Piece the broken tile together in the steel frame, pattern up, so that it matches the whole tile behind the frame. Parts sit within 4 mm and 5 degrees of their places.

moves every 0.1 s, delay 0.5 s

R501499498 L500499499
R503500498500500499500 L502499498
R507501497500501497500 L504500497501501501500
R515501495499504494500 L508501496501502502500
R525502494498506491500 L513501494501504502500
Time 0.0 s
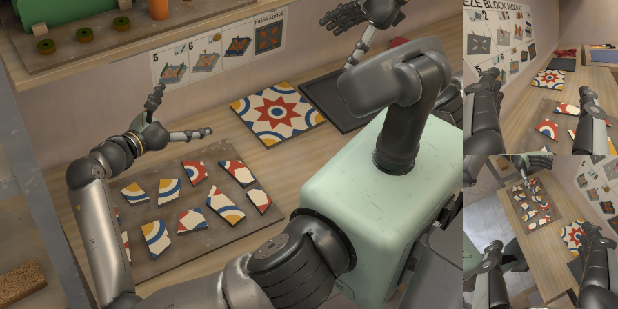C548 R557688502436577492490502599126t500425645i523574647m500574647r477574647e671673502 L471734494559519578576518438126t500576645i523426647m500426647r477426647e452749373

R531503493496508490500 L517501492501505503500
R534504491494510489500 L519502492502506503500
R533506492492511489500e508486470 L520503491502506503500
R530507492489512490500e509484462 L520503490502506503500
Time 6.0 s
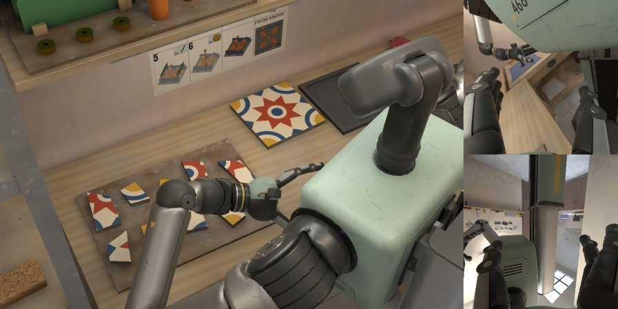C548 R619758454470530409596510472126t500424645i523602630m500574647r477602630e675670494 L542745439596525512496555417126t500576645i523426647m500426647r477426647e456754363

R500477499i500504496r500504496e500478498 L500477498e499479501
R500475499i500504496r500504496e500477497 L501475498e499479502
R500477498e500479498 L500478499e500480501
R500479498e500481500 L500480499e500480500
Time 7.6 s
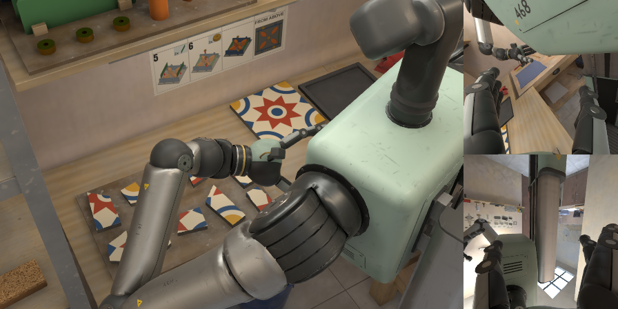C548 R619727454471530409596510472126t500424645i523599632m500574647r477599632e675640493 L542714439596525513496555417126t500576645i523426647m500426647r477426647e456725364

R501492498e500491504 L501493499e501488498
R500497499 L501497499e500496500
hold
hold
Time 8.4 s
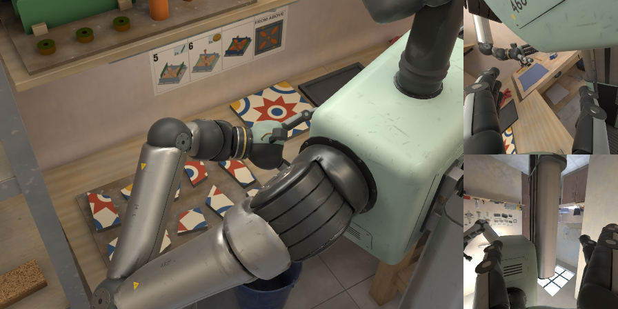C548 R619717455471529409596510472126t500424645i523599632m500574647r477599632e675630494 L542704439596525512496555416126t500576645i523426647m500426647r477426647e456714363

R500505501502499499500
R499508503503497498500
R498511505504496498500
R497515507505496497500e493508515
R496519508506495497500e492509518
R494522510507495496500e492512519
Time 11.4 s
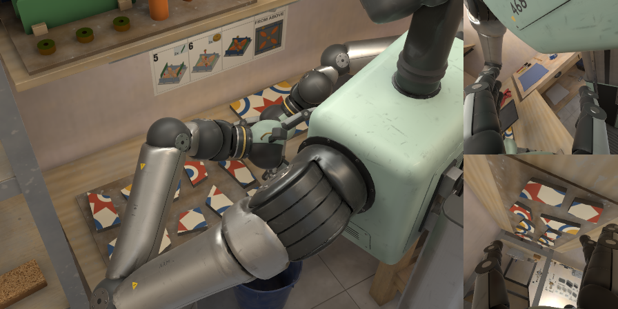C548 R504760494432572484559540429126t500424645i523599632m500574647r477599632e628707524 L542704439596525512496555417126t500576645i523426647m500426647r477426647e456714363

R492495521482534503500e477526465
R499500518482533501500e478522464
R505504514482531500500e480519465
R509509510481530499500e481515468
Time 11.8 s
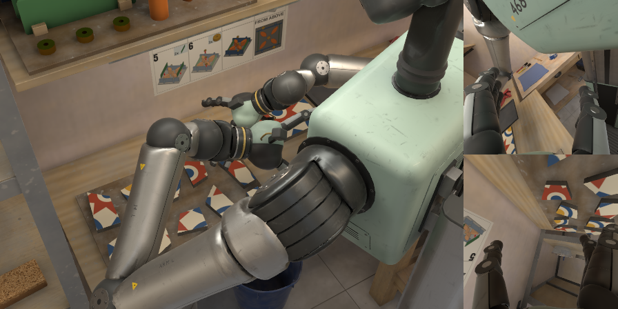C548 R483750505423563514503524403126t500424645i523599632m500574647r477599632e613727508 L542704439596525512496555417126t500576645i523426647m500426647r477426647e456714363

R512512507481528498500e482512470
R514513503482526498500e484509473
R516514499483524497500
R516514497485521496500
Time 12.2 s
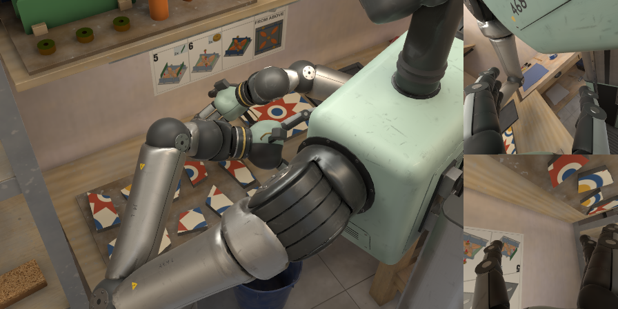C548 R480749514431566530459500409126t500424645i523599632m500574647r477599632e606735496 L542704439596525512496555417126t500576645i523426647m500426647r477426647e456713363

R515515494486519496500
R514514492487517496500
R513511492488514496500
R512509492490512496500
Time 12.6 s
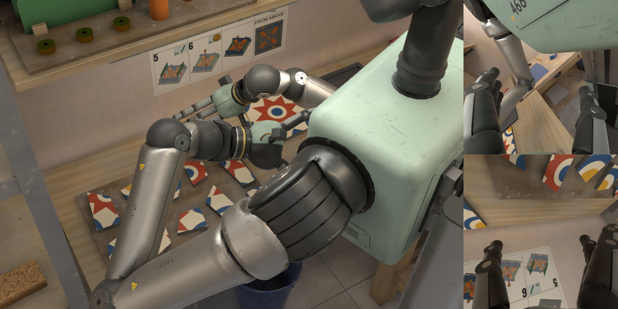C548 R486755518449579534423476441126t500424645i523599632m500574647r477599632e597742478 L542704439596525512496555417126t500576645i523426647m500426647r477426647e456714363

R510508492492510497500
R508506494494507497500
R505504496496504498500
R503501498498502499500
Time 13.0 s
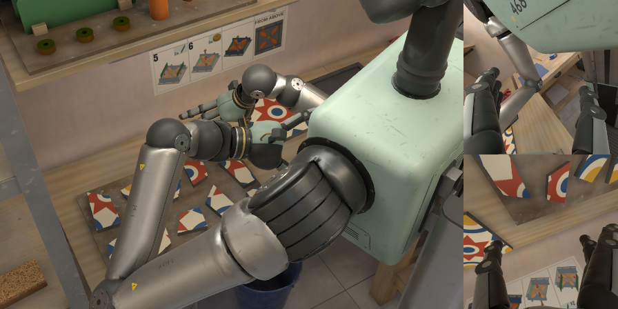C548 R492762515463589528409471471126t500424645i523599632m500574647r477599632e592744468 L542704439596525512496555417126t500576645i523426647m500426647r477426647e456714363

hold
R501499499
hold
hold
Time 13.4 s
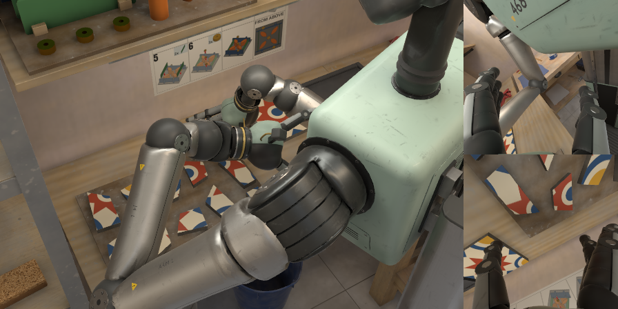C548 R496766512471593522405473487126t500424645i523599632m500574647r477599632e591744464 L542704439596525512496555417126t500576645i523426647m500426647r477426647e456714363

hold
hold
R502499501
hold
R502499500
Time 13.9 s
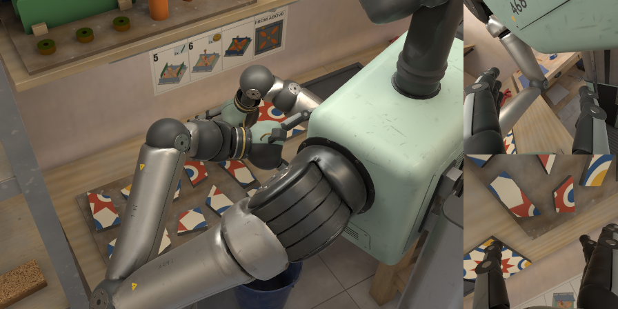C548 R496766512471593521404473488126t500424645i523599632m500574647r477599632e590744464 L542704439596525512496555417126t500576645i523426647m500426647r477426647e456714363

hold
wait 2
B500500505
B500500515
B500500529
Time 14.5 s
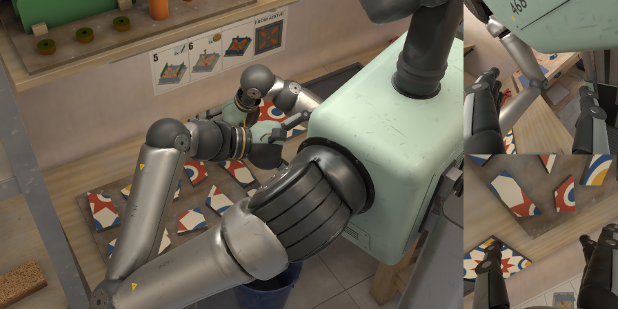C548 R497766512471593521404473488126t500424645i523599632m500574647r477599632e590744464 L542704439596525512496555417126t500576645i523426647m500426647r477426647e456714363

B500500542
B500500553
B500500562
B500500568
B500500572
B500500574
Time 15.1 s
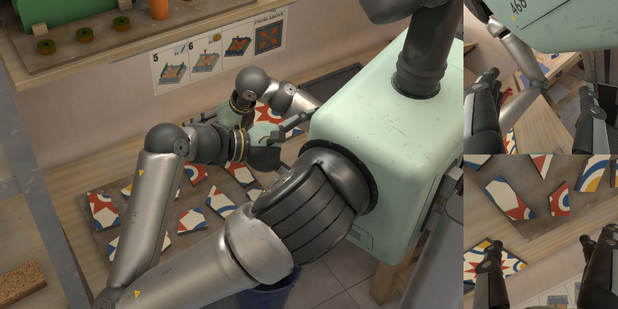C548 R490766507470593519405473482126t500424645i523599632m500574647r477599632e585744465 L540704437595525518502555416126t500576645i523426647m500426647r477426647e460714353

B500500572
B500500567
B500500560
B500500550
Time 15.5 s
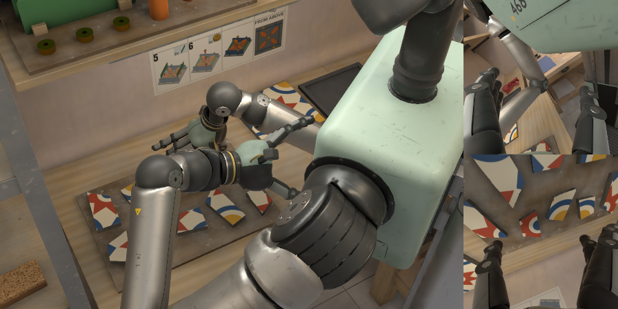C548 R473766491467593514410473467126t500424645i523599632m500574647r477599632e576744466 L534704430591525534515555418126t500576645i523426647m500426647r477426647e468714337

B500500539
B500500527
B500500513
hold
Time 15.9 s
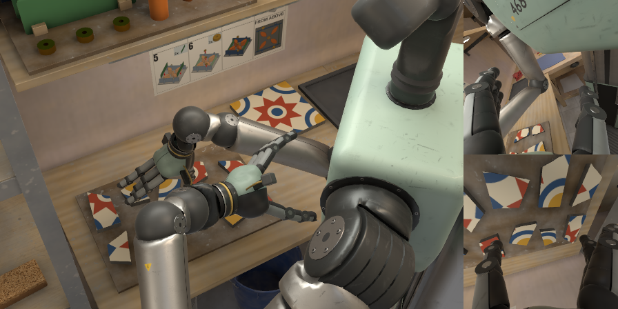C548 R455766464465593506420473446126t500424645i523599632m500574647r477599632e559744464 L528704419580525555535555424126t500576645i523426647m500426647r477426647e488714311

hold
hold
hold
hold
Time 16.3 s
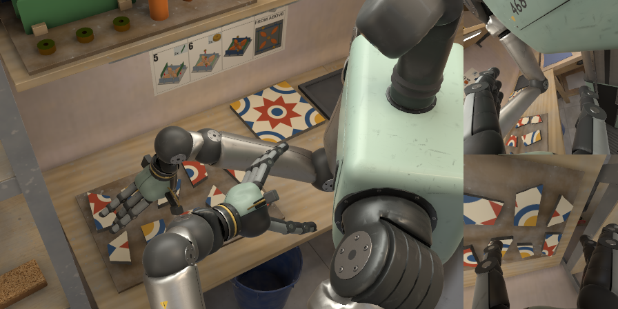C548 R449766451465593502426473438126t500424645i523599632m500574647r477599632e553744462 L526704414574525563542555428126t500576645i523426647m500426647r477426647e496714304

R501500499504500496500t500502500i500503497m500498500r500503497
R501501499508500491500t500506500m500494500
R501503500509501489500t500509500m500491500
R503505500508501489500t500510500m500490500
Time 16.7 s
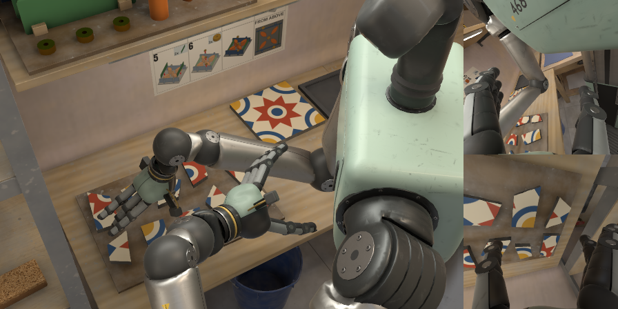C548 R449766451465593502427473437126t500424645i523599632m500574647r477599632e553744462 L526704414573525563543555428126t500576645i523426647m500426647r477426647e496714304

R504506499506501491500t500510500m500490500
R504506499503502493500t500508500m500490500
R505505499500503495500t500507499m500489499
R505505499498503496500t500506499m500489499
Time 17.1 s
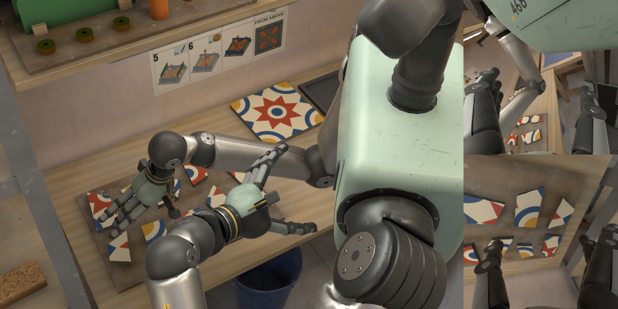C548 R449767450473596509425485436123t500428645i523599632m500569647r477599632e546743466 L526704414573525563543555428126t500576645i523426647m500426647r477426647e496714304

R505507500497502497500t500506500m500489500
R504507500497502498500t500507500m500489500
R504506499497503498500t500508500m500494500
R504506499497503498500t500509500m500495500
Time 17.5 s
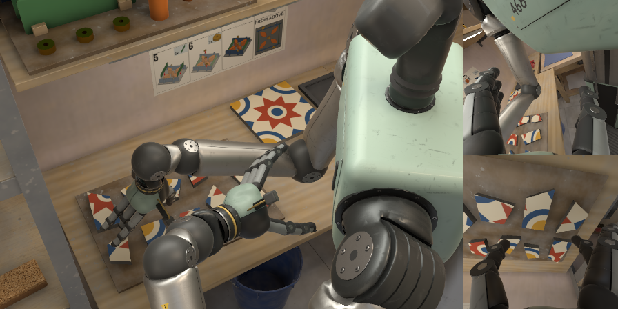C548 R450770450486598517422499437100t500439646i523599633m500557647r477599633e541741465 L526704414573525563543555428126t500576645i523426647m500426647r477426647e496714304

R505506499497503498500t500509499m500498500
R505506500497503498500t500502500
R505506500497502498500t500505500i500503498m500486499r500503498
R504507499497502499500t500498500i500504496m500499500r500504496
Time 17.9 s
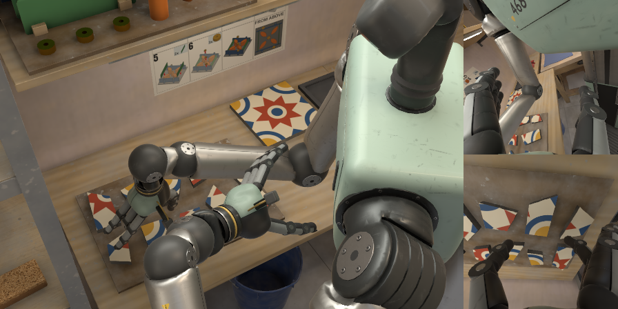C548 R452773449491599513420500440080t500446645i523599633m500543646r477599633e542742462 L526704414573525563543555428126t500576645i523426647m500426647r477426647e496714304

R504506499497503499500t500502500m500502500
R504506500497503498500t500501500i500502498m500504501r500502498
R504506500497502498500t500504500m500503500
R505506500497502498500t500504500
